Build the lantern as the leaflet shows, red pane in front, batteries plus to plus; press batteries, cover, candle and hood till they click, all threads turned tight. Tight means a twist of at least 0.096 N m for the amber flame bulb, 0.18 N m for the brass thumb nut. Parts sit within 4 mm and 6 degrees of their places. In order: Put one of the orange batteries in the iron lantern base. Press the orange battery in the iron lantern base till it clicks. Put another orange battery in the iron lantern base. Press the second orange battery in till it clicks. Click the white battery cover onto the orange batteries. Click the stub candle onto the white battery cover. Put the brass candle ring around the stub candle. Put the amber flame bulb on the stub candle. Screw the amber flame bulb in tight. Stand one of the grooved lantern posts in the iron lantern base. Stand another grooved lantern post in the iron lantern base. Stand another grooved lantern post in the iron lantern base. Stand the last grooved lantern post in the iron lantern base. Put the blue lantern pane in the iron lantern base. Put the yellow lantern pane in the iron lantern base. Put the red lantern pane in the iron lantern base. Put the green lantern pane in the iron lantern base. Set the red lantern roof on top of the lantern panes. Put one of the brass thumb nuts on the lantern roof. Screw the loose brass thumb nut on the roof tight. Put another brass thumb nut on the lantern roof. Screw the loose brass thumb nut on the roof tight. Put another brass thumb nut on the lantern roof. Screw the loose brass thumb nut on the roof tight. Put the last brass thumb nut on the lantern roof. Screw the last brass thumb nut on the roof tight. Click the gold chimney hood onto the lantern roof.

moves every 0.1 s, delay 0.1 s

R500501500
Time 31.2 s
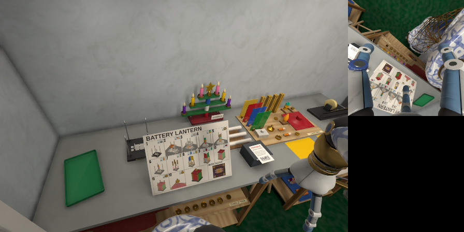C540 R587622308501600501411501455142t500418647i571541647m429541647e543543241

Rt500506500i495497500m505497500
R500500500t500512500i490494500m510494500
R500499500t500511500i490494500m510494500
Rt500509499i491495499m509495499
Rt500506500i491495500m509495500
Rt500505500i490495500m510495500
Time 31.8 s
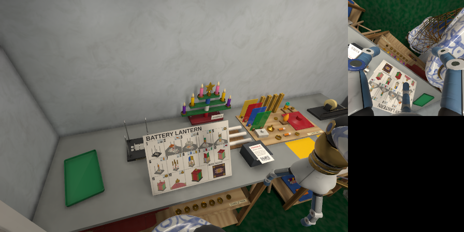C540 R587621308501600501411501455118t500432647i558533647m442533647e543543241

Rt500506500i490494500m510494500
Rt500507500i490494500m510494500
Rt500508500i490494500m510494500
R500502501t500508500i490494500m510494500
Rt500508500i490494500m510494500
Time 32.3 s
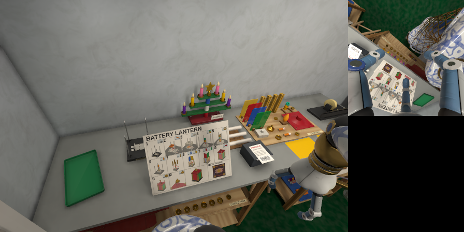C540 R587621308501600501411501455089t500442647i543525647m457525647e543543241

R500502500t500508500i490494500m510494500
Rt500509500i489494500m511494500
Rt500510500i489494500m511494500
Rt500512500i489494500m511494500
Rt500512500i490494500m510494500 B500497499
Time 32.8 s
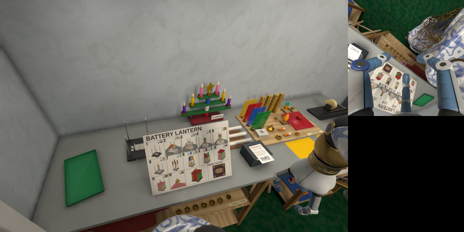C540 R587621308501600501411501455053t500458647i527516647m473516647e543543241

Rt500512500i495497500m505497500 B500491497
Rt500513500i496497500m504497500 B501484495
Ri499499500m501499500 B501477492
Rt500508497i487493495m513493495 B501471490
Rt500502500i499500500m501500500 B501466489
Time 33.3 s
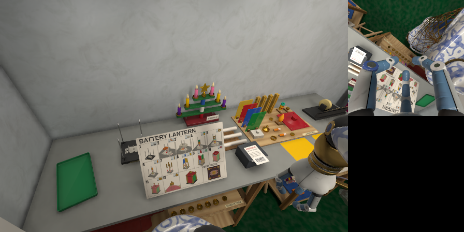C540 R587621308501600501411501455032t500474647i520512647m480512647e542543240

Rt500505499i495497498m505497498 B501461487
Rt500512496i489494494m511494494 B501457485
Rt500499501i503501501m497501501 B501453484
Rt500497502i506504503m494504503 B501449484
B501447483
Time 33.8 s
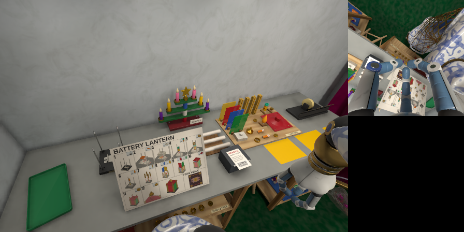C540 R587621308501600501411501455015t500481645i512507644m488507644e541543240

B501446482
Ri502501500m498501500 B501446482
B501446482
B501447482
B501449483
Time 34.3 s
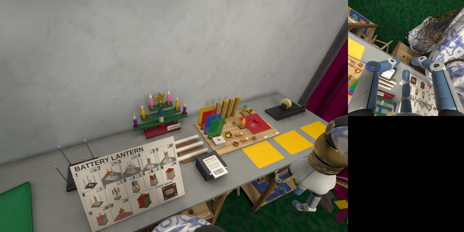C540 R587621308501600501411501455029t500477647i519511647m481511647e543543241

B501452484
B501456485
B501461487
B501466489
B501472491
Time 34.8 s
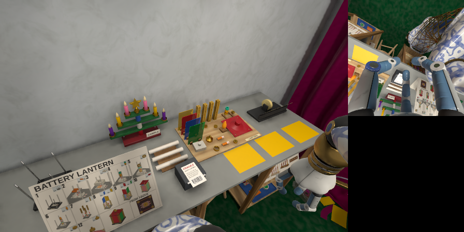C540 R587621308500600501411501455029t500477647i519511647m481512647e542543240

B501478493
B501484494
B501491497
hold
hold
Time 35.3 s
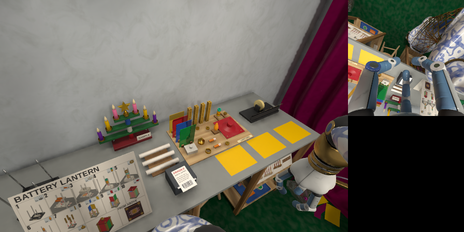C540 R587621308500600501411501455029t500477647i519511647m481512647e543543241

hold
hold
R500500500
R500494500e500493500
R500486500e500484500
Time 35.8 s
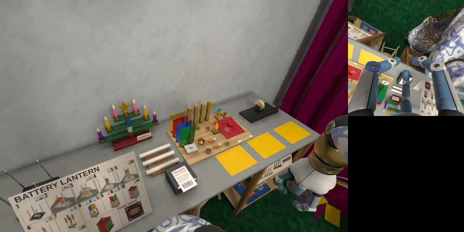C540 R587621308501600501411501455029t500477647i519511647m481512647e543543241

R500483500e500480500
R500485500e500483500
R500492500e500490500
hold
hold
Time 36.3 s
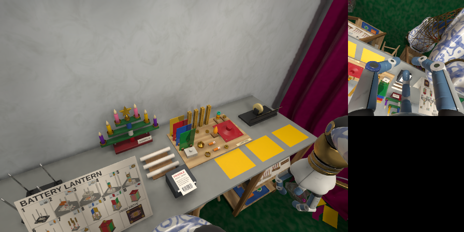C540 R587622308501600501411501455029t500477647i519511647m481512647e543543241

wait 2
R500500501
R501498502500501499500
R504494506500504497500
R506488511500508495500
R508482517500511493500e486489521
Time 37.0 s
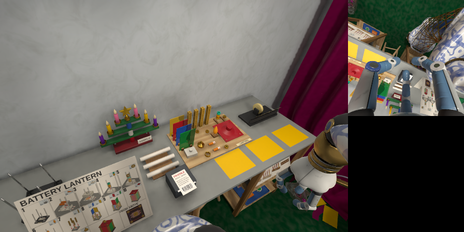C540 R587620310503600501410503457029t500477647i519511647m481512647e543542242

R510476523500514490500e481487528
R510473531501516488500e479486535
R509472539502518488500e479487542
R506474548503519487500e479489549
R502478558504519487500e480493555
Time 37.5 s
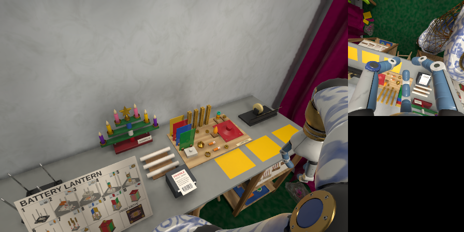C540 R593607324520598499404520482029t500477647i519511647m481511647e533536259

R499486566505519487500
R495496573506518489500
R491509578507518491500e490511567
R488524581508518494500e497518567
R486541581509517498500e503524567
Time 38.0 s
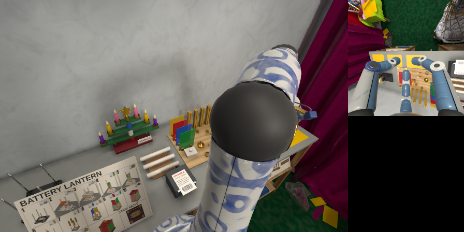C540 R591601360539592497410539518029t500477647i519511647m481511647e524536293

R483554578510517501500e506530564
R481564570510517504500e511536559
R480572562509518507500e515541553
R479576553508519509500e519543547
R479577544508519511500e521543539
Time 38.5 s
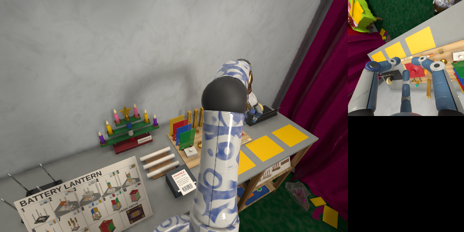C540 R581630399534594497420530552029t500477647i519511647m480511647e528555328

R479573535508519512500e521542532
R481567528506519512500e520542525
R483559521505518512500e519537519
R485551516505516511500e517531513
R488540511504513509500e514524508
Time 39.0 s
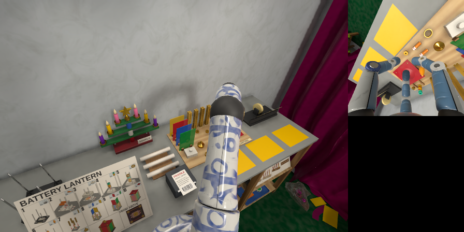C540 R570668417512599497441510580029t500477647i519511647m480511647e539579345

R491530507503510508500e511518505
R494520505502507506500e508512503
R497511503501504503500e505507501
hold
hold
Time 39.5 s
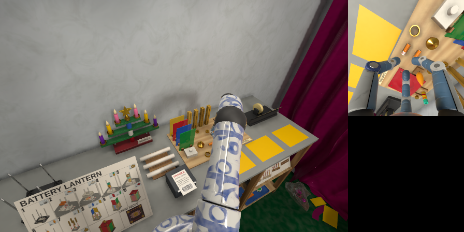C540 R565682421500600500455500589029t500477647i519511647m480511647e544589349

hold
hold
R500508499
R500516499
R501523499
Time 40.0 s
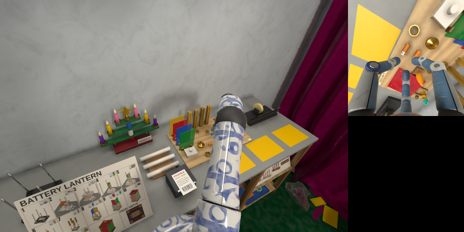C540 R565683421500600500455500589029t500477647i519511647m480511647e544589349

R501526500
R500522500
R500515500
R500508500
hold
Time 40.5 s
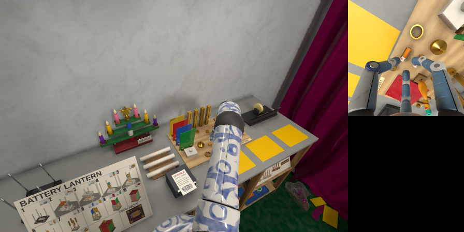C540 R565694420500600500455500589029t500477647i519511647m480511647e545596350

hold
hold
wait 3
R499513501
R498525503500499499500
R498530503
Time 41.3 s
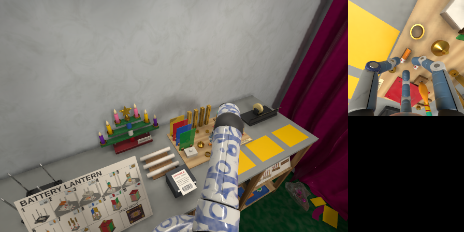C540 R565697421500600500455500589029t500477647i519511647m480511647e545597351

R499526502
R500518500
R500510500
R500505500
hold
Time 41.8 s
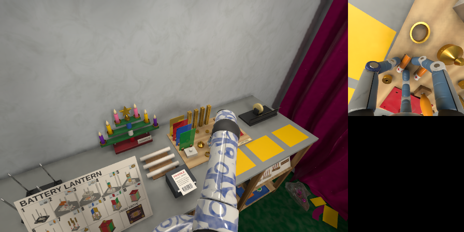C540 R565707421501600500454500589029t500477647i519511647m480511647e545606353

hold
Rt500504500i498499500m502499500
Rt500506500i496497500m504497500
Rt500506500
Rt500501499i496497500m504497500
Rt500500499i496498500m504498500
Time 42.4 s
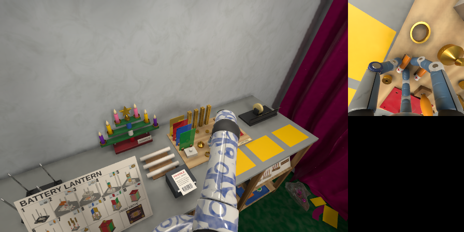C540 R565707421501600500454500589022t500481647i517510647m483510647e545606353

Ri495497500m505497500
Ri495497500m505497500
Ri495497500m505497500
Ri494496499m501499499
Ri494496499
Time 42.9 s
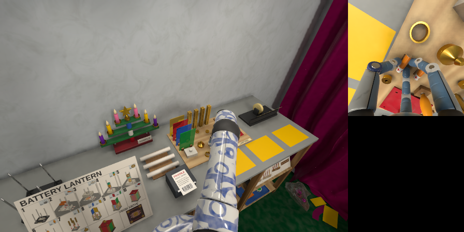C540 R565707422501600500454500589016t500480647i512508648m488508648e545606353

Ri494495499m500499499
Ri494495499
Rt500503499i496495497m503497499
Rt500506498i493494495m506496497
hold
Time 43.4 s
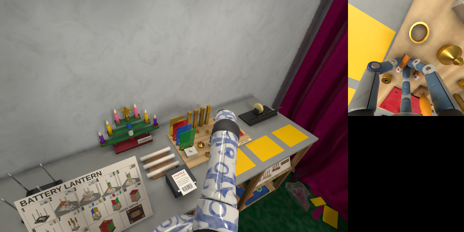C540 R565707422500600500454500589014t500480647i508507649m488508647e545606353

Ri495493496m505495497
hold
Rm503495498
Ri497493497
R500499499
R495490496
R488480493
R476472488499500500500i495494497m504496498
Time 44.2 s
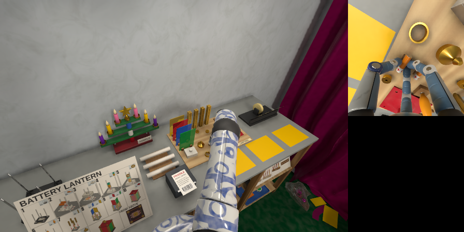C540 R564705421501600500454500589010t500481647i506507647m491507646e544603352

R467469483498500499500
R462468481498501499500
R461468480
R459469481498500500500
R457471483497500500500
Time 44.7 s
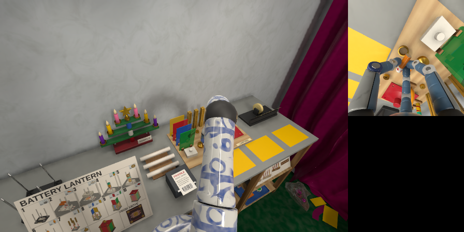C540 R547689413502600499455502589009t500480647i505506647m492506646e534581347

R454475485
R452479487498501500500
R450482489
R449484491
R449486492499500500500
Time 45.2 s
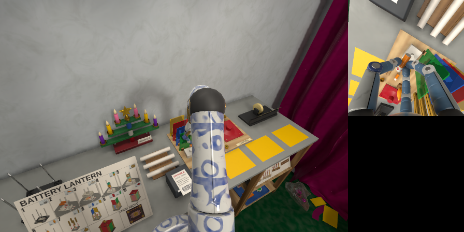C540 R520675404502600497455504589008t500480647i505505646m492505646e518566339

R449487493499500499500
R448487493
R448487492499500500500
R449487492
R449487493499500500500
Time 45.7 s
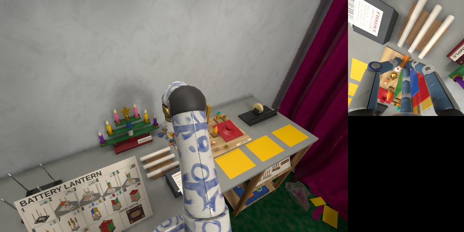C540 R495668400504600496456506589008t500480647i505505646m492505646e507563335

R448487492
R449487492
R449487492
R449488493499500500500
R448488492
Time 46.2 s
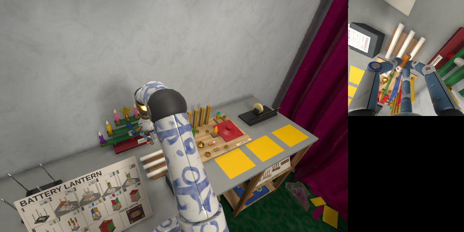C540 R467660396504600495456506589008t500480647i505505646m492505646e495564332

R448489491
R449491488499500500500
R450495486
R450499483499501500500
R450501479499501499500
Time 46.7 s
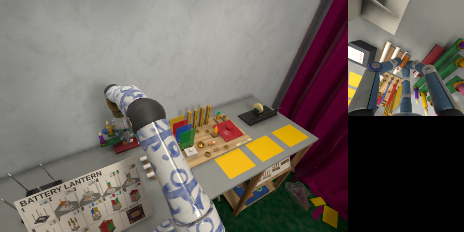C540 R440655390504600493456509589008t500480647i505505646m492505646e482570330

R451504477498500499500
R453505477498500500500
R464505482499501500500
R477503488
R489502494
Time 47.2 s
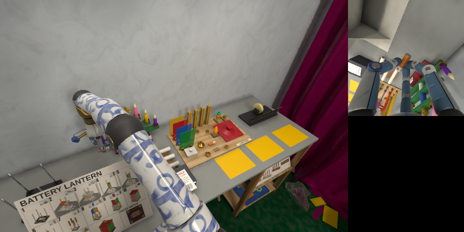C540 R414656377506599490457512590008t500480647i505505646m492505646e468582327

hold
hold
hold
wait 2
B500503500
B500510500
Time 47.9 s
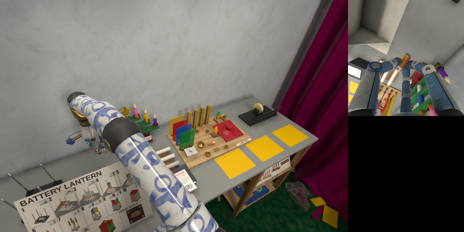C540 R413656377506599490457512590008t500480647i505505646m492505646e467583327

R499501500 B500517500
B500524500
B500530501
B500535501
B500540501
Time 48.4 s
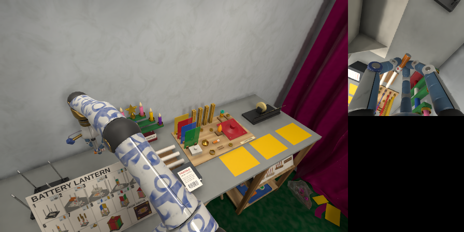C540 R413656377506599490457512590008t500480647i505505646m492505646e465583326

B500545501
B500548501
B500551501
B500552501
B499552501
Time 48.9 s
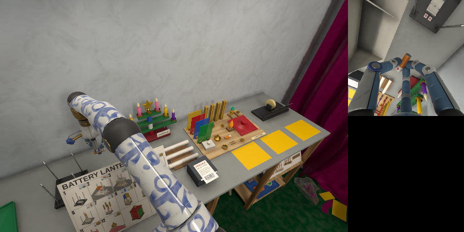C540 R413656377506599490457512590008t500480647i505505646m492505646e467583327

B499551501
B500549501
B500546501
B500543501
B500538501
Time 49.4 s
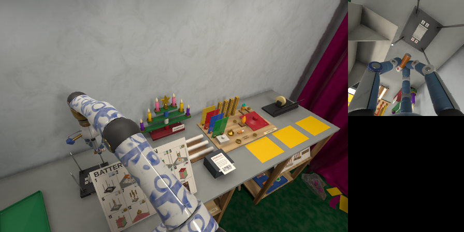C540 R413656377506599490457512590008t500480647i505505646m492505646e467583327

B500532501
B500526500
B500520500
B500513500
B500506500
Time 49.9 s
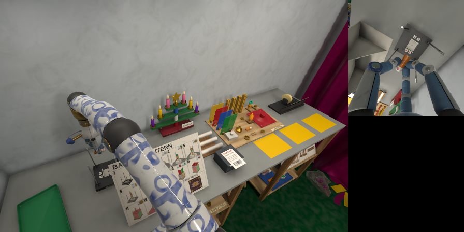C540 R413656377506599490457512590008t500480647i505505646m492505646e467583327

hold
hold
R500513500
R499527501
R499539502
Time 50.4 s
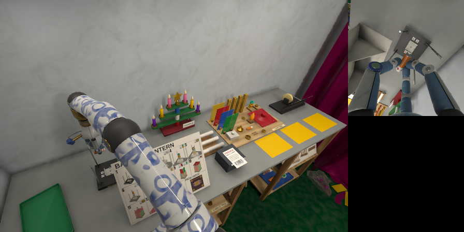C540 R412659377506599490457512590008t500480647i505505646m492505646e466585328

R499545502
R499549502
R499550503
R499549503
R498547502500499501500
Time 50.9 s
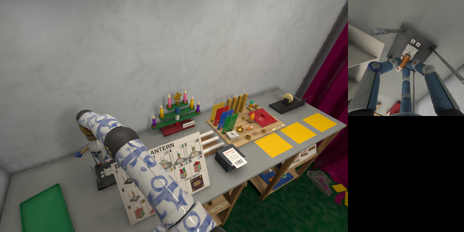C540 R412681378506599489457512590008t500480647i505505646m492505646e464595331

R499537501
R499525501
R500512500
hold
hold
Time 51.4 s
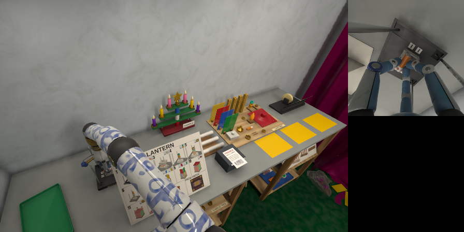C540 R411698378506599489457512589008t500480647i505505646m492505646e462607332

hold
R500501501
hold
hold
hold
R503501500500501501500
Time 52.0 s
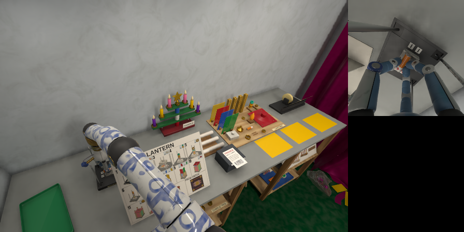C540 R411698379505599489457512589008t500480647i505505646m492505646e462607332

R506501500
R505500500
hold
hold
hold
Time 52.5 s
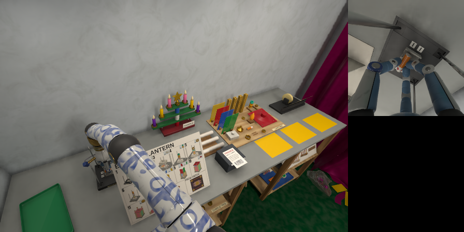C540 R413698379504599489457511590008t500480647i505505646m492505646e463604333

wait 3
R500502500
R500503501
R500504501
R500505500
R500505499500500501500
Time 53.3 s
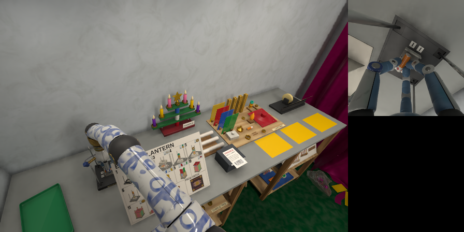C540 R413699379504599489457512590008t500480647i505505646m492505646e463605333

R500505500
hold
R500503500
hold
hold
